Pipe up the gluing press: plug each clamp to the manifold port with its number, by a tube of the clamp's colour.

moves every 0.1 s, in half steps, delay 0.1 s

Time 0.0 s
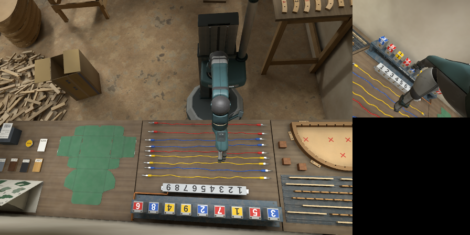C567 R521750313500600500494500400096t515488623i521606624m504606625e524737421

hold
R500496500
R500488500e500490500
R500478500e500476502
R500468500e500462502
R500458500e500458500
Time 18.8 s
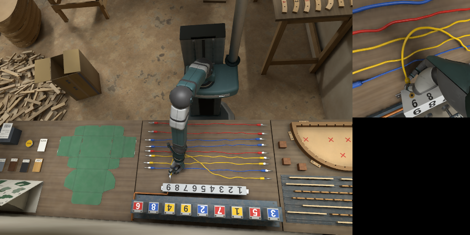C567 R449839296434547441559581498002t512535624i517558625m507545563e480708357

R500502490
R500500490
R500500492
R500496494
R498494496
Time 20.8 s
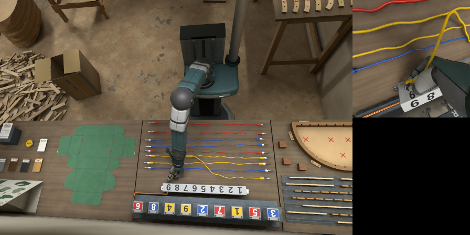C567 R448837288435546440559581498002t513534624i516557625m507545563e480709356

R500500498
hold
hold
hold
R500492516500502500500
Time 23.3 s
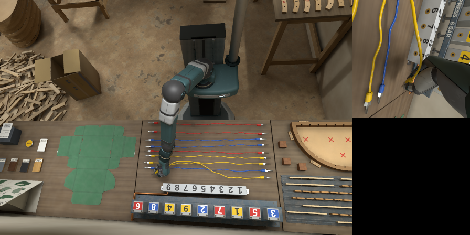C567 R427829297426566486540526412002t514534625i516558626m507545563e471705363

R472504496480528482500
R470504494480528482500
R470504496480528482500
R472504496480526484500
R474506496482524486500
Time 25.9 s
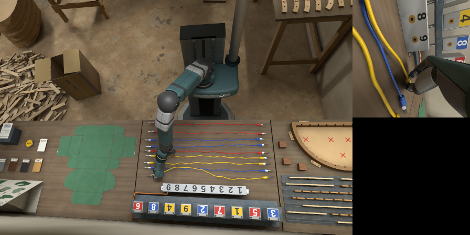C567 R422843296441580488510493401001t512536624i516558626m507545563e464719358

Rt502506498i503494498
Rt501499500i502501500
Rt501497500i502504500
Rt501495500i501506500
Rt502494500i499508500m500499505
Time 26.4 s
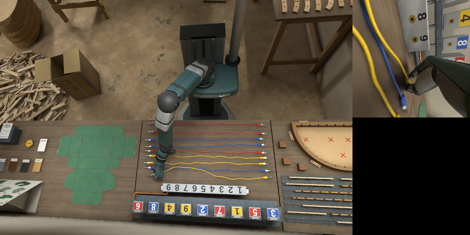C567 R422843296440580488510493401005t512532624i518559625m507545563e464719358

Rt503495500i498509500m500498507
Rt502498500i497509501m500498508
Rt503499500i498503500m500500506
Ri499498500m500500502
Rt504499501m500500502
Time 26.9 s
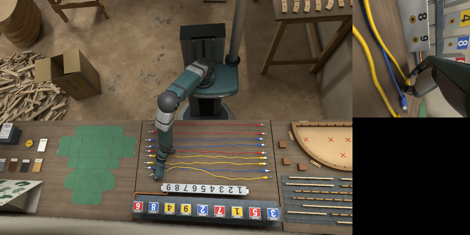C567 R422843296441580489510493401012t513528624i515569625m507543572e464719358

Rm500500502
Rt505499501
Rt505499501i500499500
Rt506499501
hold
Rt506499500
Rt506499500
Rt507499500
R502504500498500502500
R506502502498494508500
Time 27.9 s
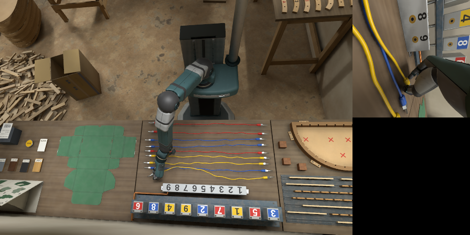C567 R422843296440579489510493401011t514528624i515566625m507543574e464719358

R510502506498490516500
R512504508496488520500
R510506508496488520500
R506510504t504499500
R502514502
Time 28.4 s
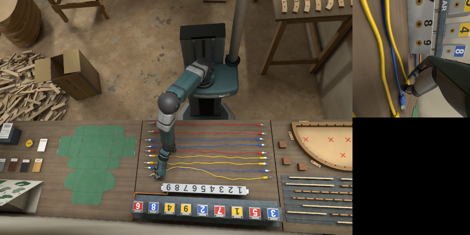C567 R423842297431570481520493402010t516529624i515566625m507543574e464721356

Rt505498501
R500510500t505497501
Rt506496501
hold
R500510498t503501501i500495500
R500516498t501502501
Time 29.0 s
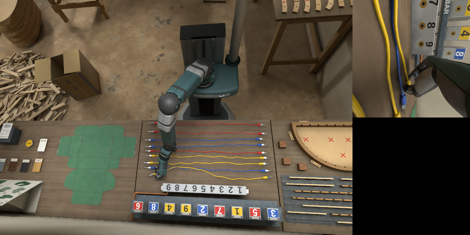C567 R424843297431569481520493402008t514531624i515565625m507543574e464721356

R500522498t501502501i500495500
Rt503503501i501495500
Rt504505500i501495500
Rt504506500i501494500
Rt504507500i501493500
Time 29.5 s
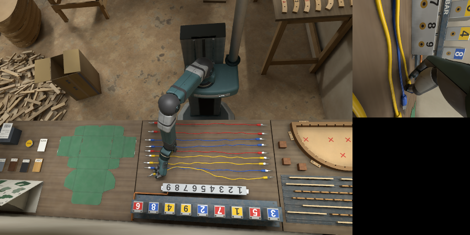C567 R424843297430569480520492402003t512533625i515560626m507543574e464722356

Rt504506499i501494498
R498516500504500500500t504513496i502487495m500500498
R498504502508496502500t505520492i504479491m500500497
R500488504512494506500t505521491i504477490m500500497
R502466508516490510500t504521492i504475490m500500497
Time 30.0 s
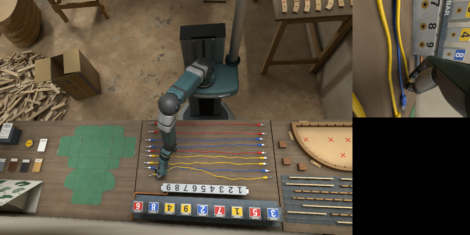C567 R424843297429568481522496403000t513537624i518559626m507543571e464721357

R506452510518484516500m500500497
R510460506520480518500t506516495i496480492m500500497
R516480504522478520500t508510498i496487495m500500497
R520496502522476520500t509509498i497489496m500500497
R522500502522476520500i501489496m500500497
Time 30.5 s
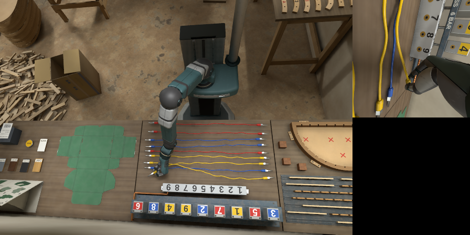C567 R427835298422559479538517409001t513534625i516558626m507543567e468712359

R524502504522476520500t504513496i501490496m500500497
R524502502520474520500
R524504502520474520500
R522502502520474518500t501512496m500501499
R522502504520474518500
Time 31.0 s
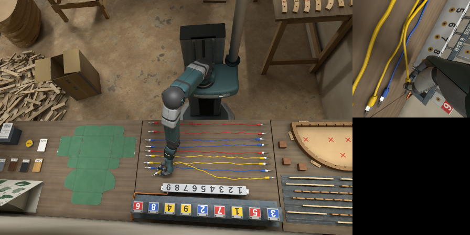C567 R432835299418550471552540425001t516535625i516559626m507544564e472711359

R522502504518474518500
R522504504518472518500
R522502502518472518500t500511497i502488497m500501499
R522502504518472518500
R522502504518472518500
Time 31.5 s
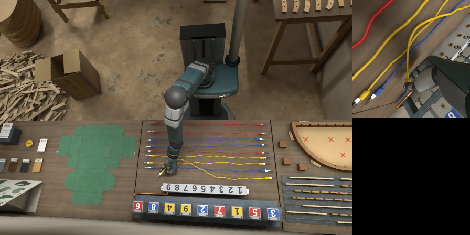C567 R438835299419542458559561447002t515535625i516559626m507545563e475709358

R522502504518472518500
R520500504518472518500
R520500504516472518500
R520500504516470518500
R520502504516470516500
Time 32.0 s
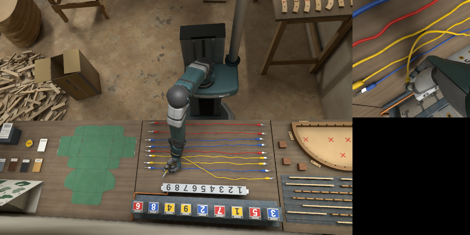C567 R444835300425536444558577472002t514535625i516559627m507545562e477708358

R520502504516472516500
R518502504514476514500t500511496i502488495
R514500502512478512500
R512502498510482510500
R508504494506486508500
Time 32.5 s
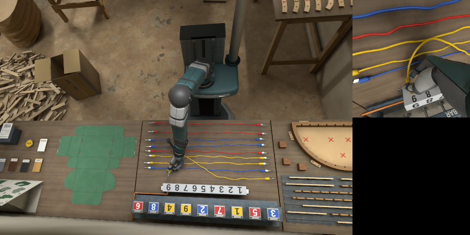C567 R448836300434535433552585494002t513535624i516558626m507545562e479707358

R506508488504490504500
R502508486
R500506492502498500500
hold
hold
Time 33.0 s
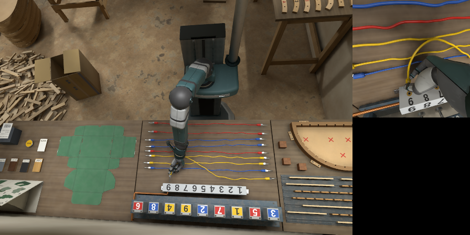C567 R449837298437535431550587498002t513535624i516558626m507545562e479708357

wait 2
R502496496t501513496i502487496
R504494494t501515495i502485495
R506494494500498500500
R504496494
R502498492t503515496
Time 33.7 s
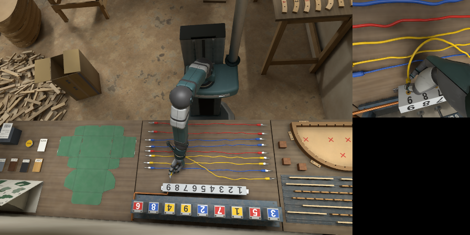C567 R450836296437535431550587498001t512535624i516558626m507545562e480708357

R500500490
R500504492
R500504492
R498500492
R496496494
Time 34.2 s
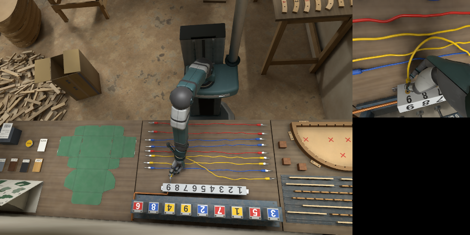C567 R450837294437535431550586499001t512535625i516558626m507545562e480709357

R496498494
R496504494
R496506494
R496506494
R496502492
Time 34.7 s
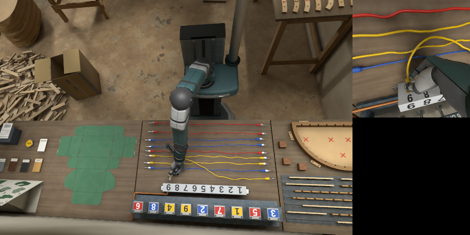C567 R449837293437535431550587498001t512535625i516559626m507545562e480710356

R498500492
R498498488t502516495i503483494
R498500484t502519493i504480492
R498500482t502521492i504478491
R498500482t502524490i503475489
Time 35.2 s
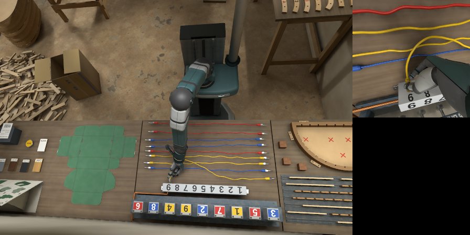C567 R448837291437536431550586499001t513536625i518558626m507545562e480710356

R498500486t504526489i502473487
R498500490t505528487i503470485
R500498488
R500498488
R498498488498498502500t506528488
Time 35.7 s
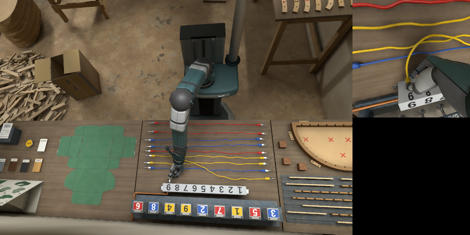C567 R448837290437536431551586499000t512536624i516558626m507545562e480711355

R498498490
hold
hold
R500498494t503515495i503484494
R500500498t499500500i500499500
R500500500t500498500i499502500
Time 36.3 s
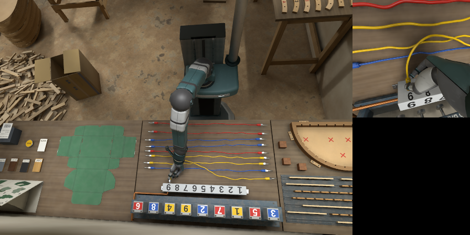C567 R448837290438535430550587499001t512535624i517558626m507545562e480711355

Rt500496500i499504500
R500500510t501494499i499506499m500500502
R500500524500502500500t502494500i499506499m500497504
R500500528t502497500i499503499m500499505
R500500524t502500501m499499508
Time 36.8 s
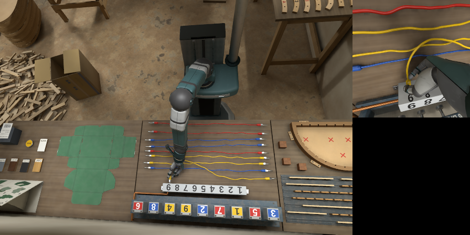C567 R448837293437535430550587498011t513529624i515566625m507543566e479710356

R498502514i500499500
hold
Rt501500500m500500502
Rm500500502
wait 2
Rt500506500i500496500
hold
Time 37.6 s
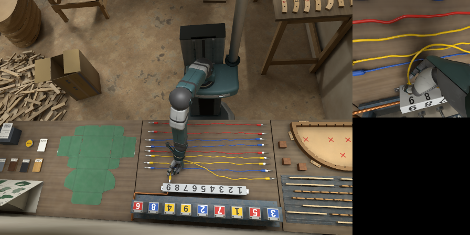C567 R448837295437534431550587498009t515529625i515565625m506543573e479709356

R500498498i500496500
Rt500505500i500495500
Rt500505500
Rt500505500i501495500m500500501
Rt500505500i501495500
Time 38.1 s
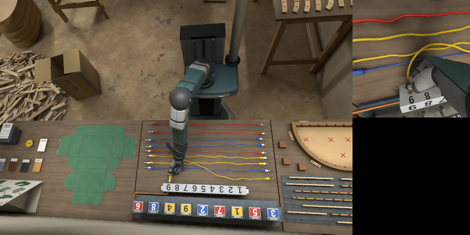C567 R448837295437535431550587498000t515538625i516558625m506543574e479709356

Rt500505500i501495500
Rt500507500i501494500
R500500500i501493499
Rt500509497i501491497
Rt501521492i503479492m500500497
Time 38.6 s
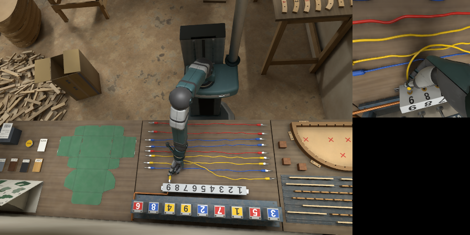C567 R448837296437535431550587498000t515540626i516556627m506543574e479709356

Rt502531488i505470487
Rt503534486i505469485m500500497
R498500494i505469485m500500497
R498498486m500500497
R496498480m500500497
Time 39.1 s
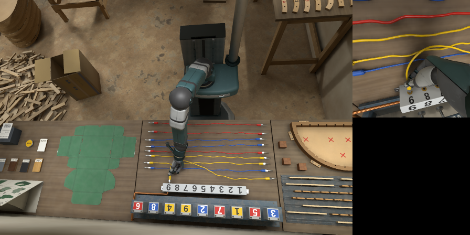C567 R448837295437535431550587498000t515540626i516555626m506543570e479709356

R496496474m500500497
R496496466498498502500m500500497
R496496460m500500497
R496496456m500500497
R494494454498498502500
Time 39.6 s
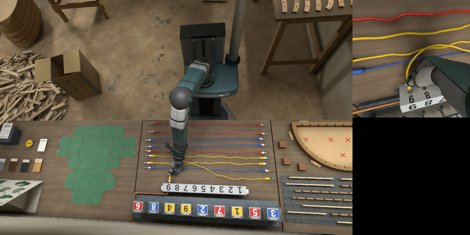C567 R448837294437535431550586498000t516540626i517555627m506543565e479710356

R494494454m500501498
R494496468
Rm500501499
Rm500501499
R494496476
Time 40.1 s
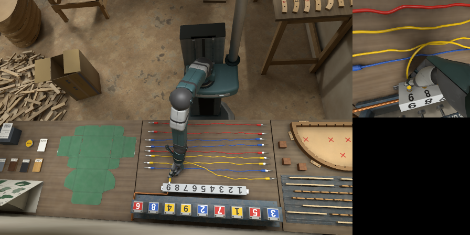C567 R448837292437535431550586499000t517542626i517553626m506544563e479710356

R496498484
R498500492
R498500496
R500500498
R500500498
